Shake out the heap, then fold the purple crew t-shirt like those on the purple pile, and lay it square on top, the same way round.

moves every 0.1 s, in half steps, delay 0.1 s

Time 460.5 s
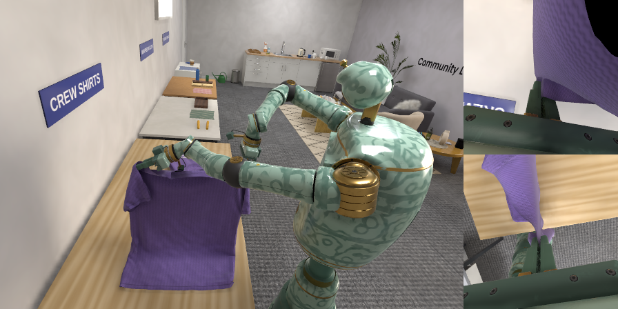C528 R521641479483599498488500599002e569568539 L422640472410544494507500400002e513603418

R505498489 L503498488 B503495500
R506498484 L504500485 B504494500
R506500484 L503500483 B504493500
R506500484 L506500484e486496473 B505492500
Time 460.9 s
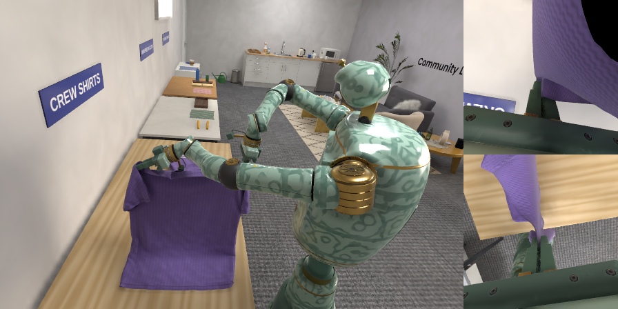C528 R522641479483599498488500599002e567568540 L422640472410544494507500400002e511604416

R504498482 L506500481 B506492500
R506498478 L506498478 B506491500
R505498476 L504500475 B506490500
R507498475 L506500474 B507489500
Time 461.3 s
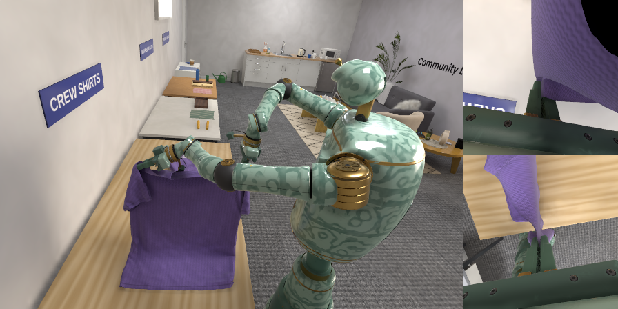C528 R521641479483599498488500599002e564567541 L422640472410544494507500400002e507604414

R509498474 L507498475 B508489500
R507500473 L506500474 B508488500
R506500471 L506500471 B508488501
R508500470 L508500470 B508488501
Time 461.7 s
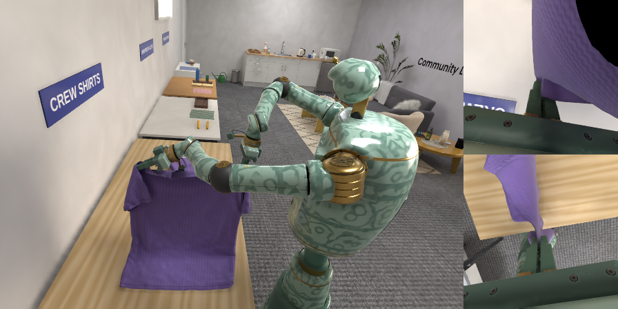C528 R522641480483598498488500599002e561566543 L422640473410544494507500400002e504605412

R509498469 L508498470 B509487500
R509498469 L507500468 B509486500
R508500470 L507500468 B509486500
R508500470 L507500468 B509486500
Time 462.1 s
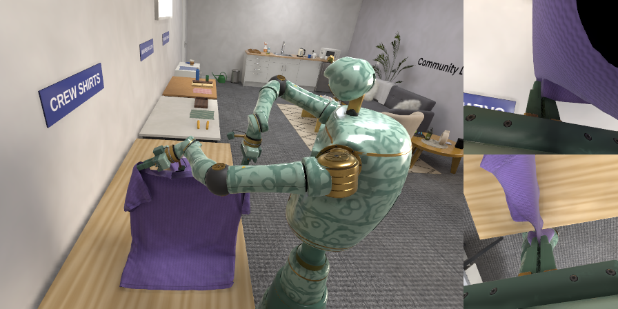C528 R522641479483598498488500599002e557565544 L422640472410544494507500400002e501606410

R508498467 L508498467 B510485500
R510498466 L510498466 B510485500
R508498467 L508500467 B510485500
R508498467 L507500465 B509486500
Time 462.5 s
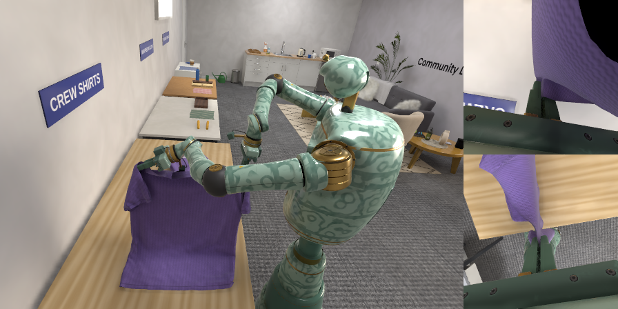C528 R522641480483598498488500599002e554564546 L422640473410544494507500400002e499606409

R510500466 L507498465499500498500 B509486501
R509500464 L509498464 B510485501
R509498464 L508500467 B510485500
R509498469500500500500 L507502468 B509486500
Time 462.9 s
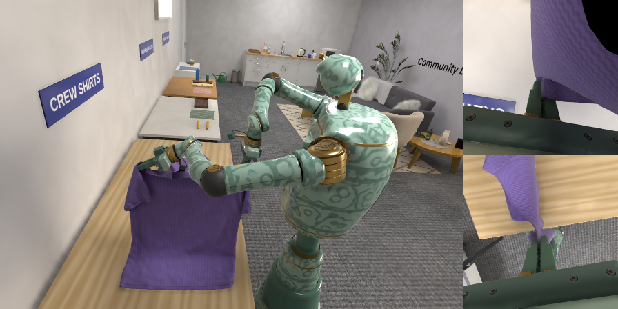C528 R522641479483598498488500599002e550564546 L422639472411544494507500400002e498606409

R508500470 L507500468 B509486500
R509500469 L508498467 B509486500
R509498469 L509498469 B509486500
R509498471 L508500470 B509487500
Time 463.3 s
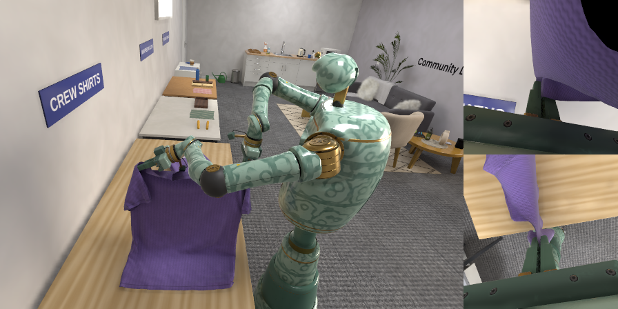C528 R522641480483598498488500599002e547563547 L422640472411544494507500400002e498606409

R507500473 L506500471 B508488500
R506500471 L506498474 B508488500
R507498473 L506498474 B507489500
R507498475 L507498475 B507489501
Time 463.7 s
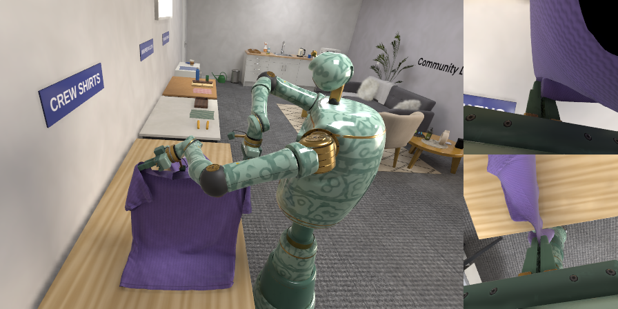C528 R522641480483598498488500599002e545563547 L422640473411544494507500400002e498606409

R506498478 L505500476 B507490501
R506498478 L506500478 B507490500
R506498481e497508485 L506500481 B506491500
R506500481e497508485 L504498482 B505492500
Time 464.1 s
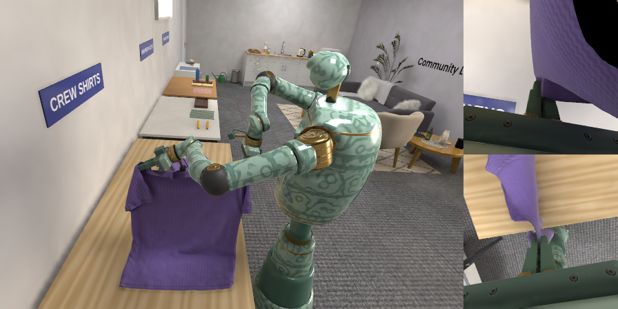C528 R522641480483598498488500599002e544563548 L422640473411544494507500400002e498606409

R506500484 L504498485 B504493500
R505498486 L504498485 B504494500
R505498489 L504498485 B504495500
R503500490 L502498489 B503496500
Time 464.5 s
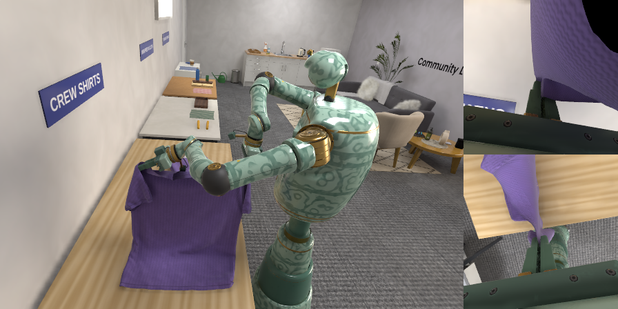C528 R523641480483598498488500599002e543564549 L423640473411544493507499400002e499606410

R501500492 L501500494 B502497500
R503498493 L504500495 B502497500
L504498495
R502498499
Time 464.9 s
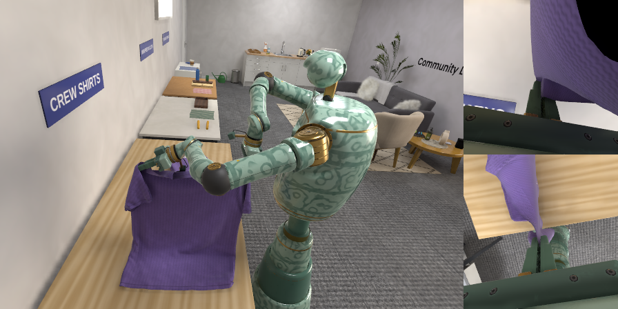C528 R522641480483598498488500599002e542564549 L423640473411544493507499400002e499605410

R502500499
hold
hold
hold
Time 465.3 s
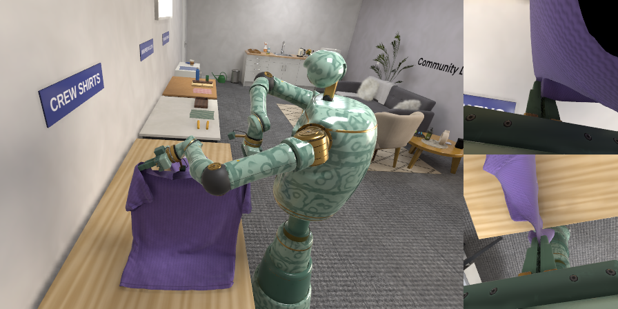C528 R522641480483598498488500599002e542564549 L422640473411544493507499400002e499605410

hold
hold
hold
hold
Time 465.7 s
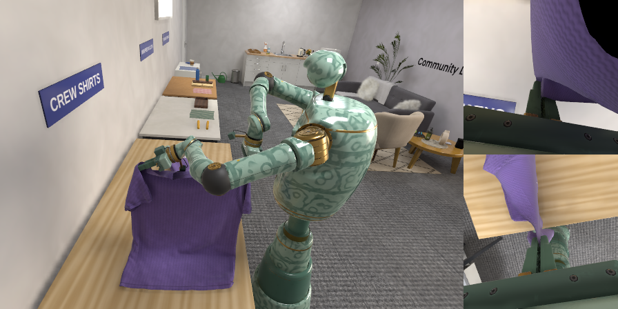C528 R522641480483598498488500599002e542564549 L422640473411544493507499400002e499605410

hold
hold
Re501502502 Le499504498
R502496499
Re501504502 L502498499e499510498
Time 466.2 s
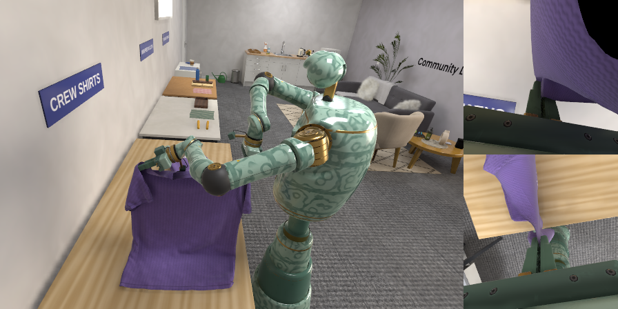C528 R522641480483598498488500599002e542564549 L422640473411544493507499400002e499605410

Re502506503 Le498512497
Re502510503 Le498516497
Re504510502 L501496502e496516498
R501498502e504510502 Le496516498
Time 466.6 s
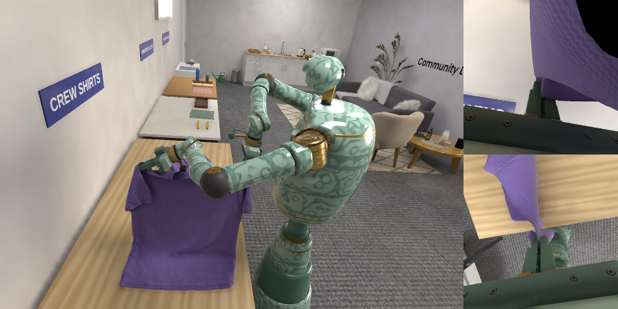C528 R522641480483598498488500599002e543565549 L423640473411544493507499400002e498608409

Re505514504 Le496520498
Re505514504 Le496520498
Re505516504 Le496522498
Re507516503 Le496524498
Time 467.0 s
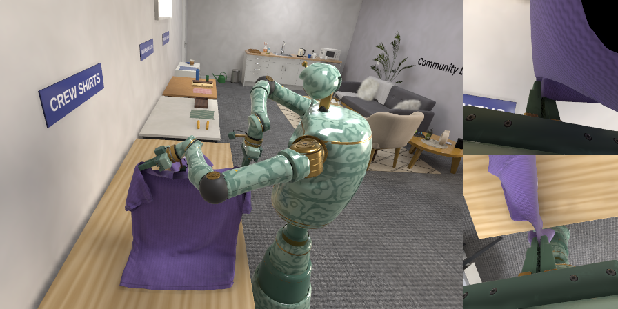C528 R522641480483598498488500599002e544568550 L423639473410544493507500400002e497612408

Re507518503 Le494526499
Re507520503 Le494528499
Re506520501 Le493528500
Re506520501 Le493528500
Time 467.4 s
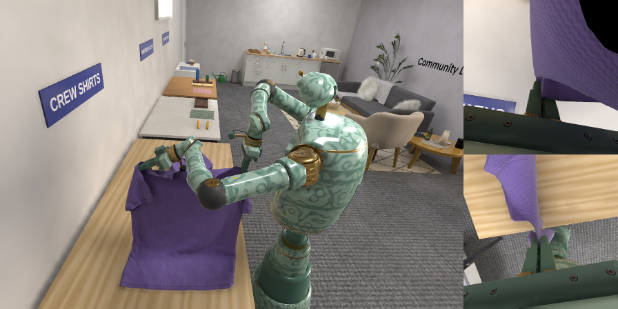C528 R522641480483598498488500599002e545572551 L422639473411544493507500400002e496617408

Re506520501 Le493528500
Re506520501 Le493526500
Re507520500 Le491526501
R500500500e507522500 Le491528501
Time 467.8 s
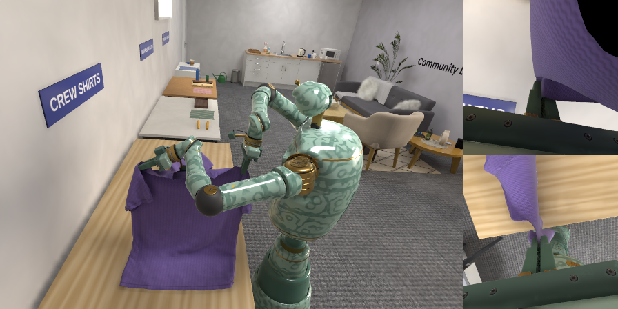C528 R522640480483598498488500599002e546576551 L422639473410544493507499400002e495623408

Re507524500 Le490530503
Re506524498 Le491530504
Re506522498 Le491530504
Re506522498 Le491528504
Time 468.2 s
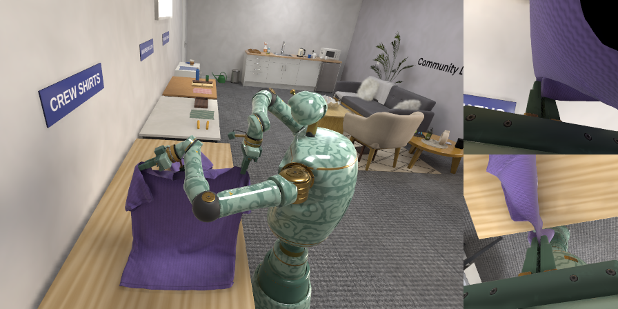C528 R522640480483598497488500599002e547581551 L422639473411544493507500400002e493630408

Re506524498 Le489526505
R502500499e506524498 Le489528505
Re505524496 L501500502e489528505
Re505524496 Le489526505
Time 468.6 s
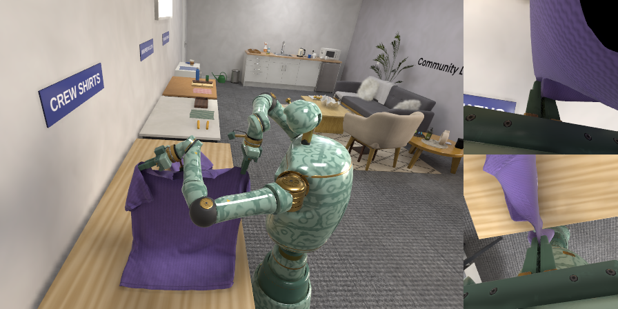C528 R522641480483598497488501599002e549586551 L422639473411544493507500400002e491636409

Re505520496 Le489522505
Re503516498 Le492520506
R503500500e503514498 Le494516505
R501502502e503514498 Le495512504
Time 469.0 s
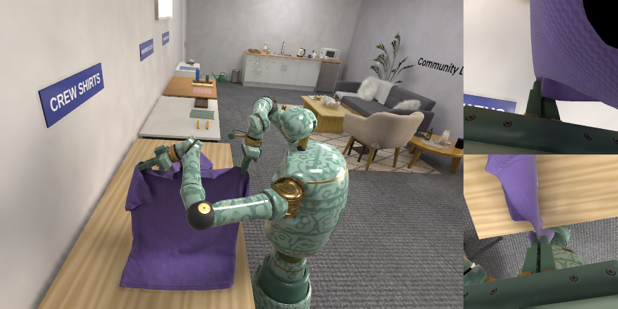C528 R522640480483598497488500599002e550590551 L422639473411544493507500400002e489640410

R500502500e500512497 L500502500
Re500508497 Le497510502
hold
Re502506499 L503502500e497506502
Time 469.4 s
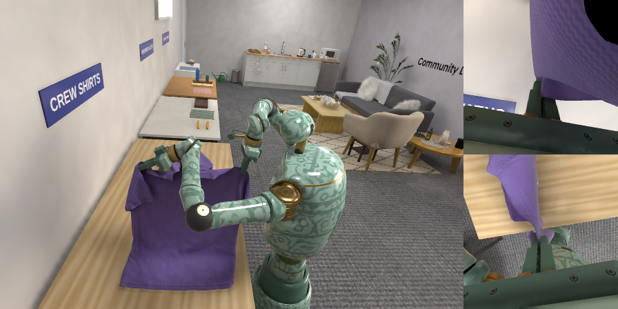C528 R522641480483598497488500599002e550593551 L422640473411544493507500400002e488643411

hold
hold
hold
hold
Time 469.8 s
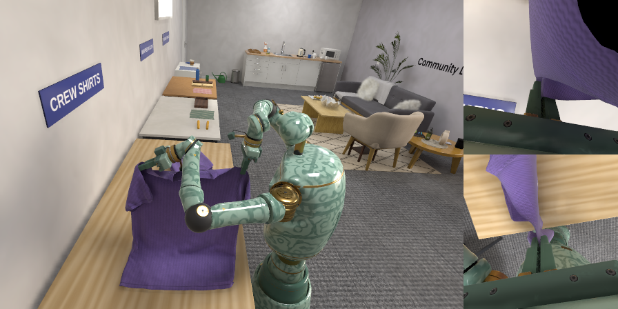C528 R522641480483598497488500599002e550594550 L422640473411544493507499400002e487643411

hold
hold
hold
hold
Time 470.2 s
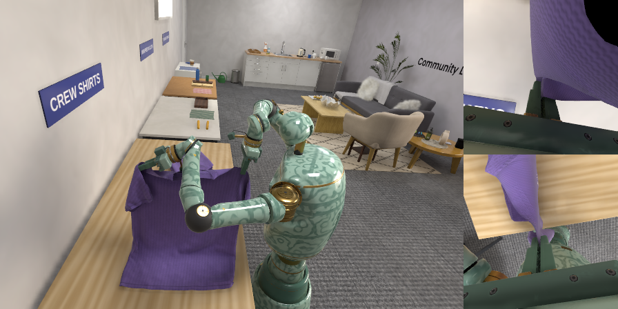C528 R522641480483598497488500599002e550594550 L422640473411544493507499400002e487643411

hold
hold
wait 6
R501512514 L501512514
R499526530 L499526530500502500500
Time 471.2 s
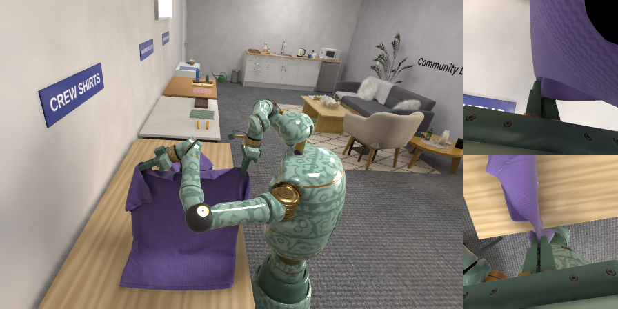C528 R522641480483598497488500599002e550594550 L422640473411544493507499400002e487643411

R499538543500502500500 L497536544
R498542548 L495542548499502498500
R499546553502502499500 L496546552500502497500
R498550558 L496552557500504497500
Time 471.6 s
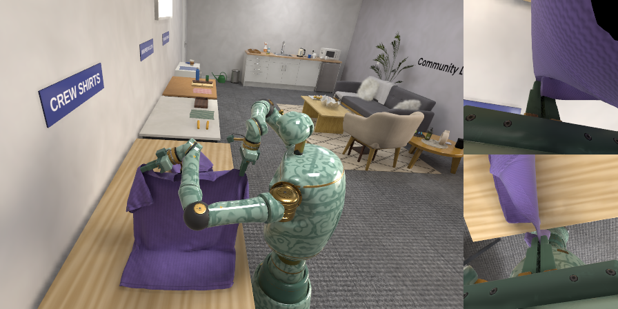C528 R522648488482598497489501599002e548596559 L422647481411545494506499400002e485646417

R496554562 L496556562
R496558567500502500500 L496560567500504500500
R496560570e489542567 L496560570500504500500
R496562570500502500500 L496562570502504499500
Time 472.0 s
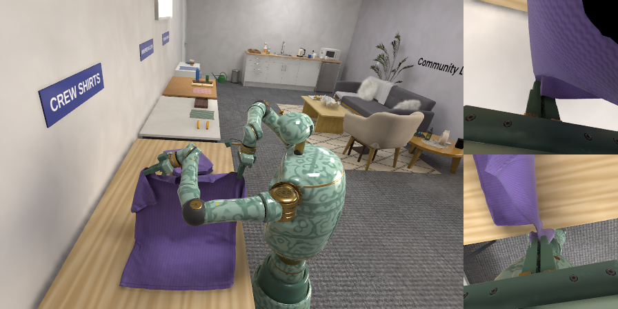C528 R521660501483598498490500599002e546602572 L421659494411546496504499400002e483651427

R496564570 L495564572500504497500
R496564570502502499500 L495566572500504497500
R496560570 L496562570502504499500
R497560568501504502500 L496558567502504499500
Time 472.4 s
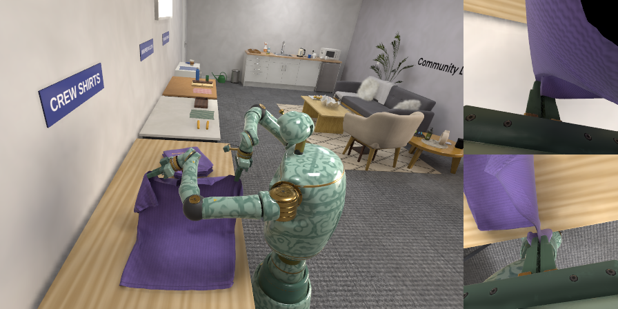C528 R520674516483599498491500600002e545612586 L420673509412548498502500400002e482656439

R498556563 L496556562499504498500
R496552557500502500500e514552554 L496552560499504498500
R496548552 L497548554502504499500
R496544550 L498544548
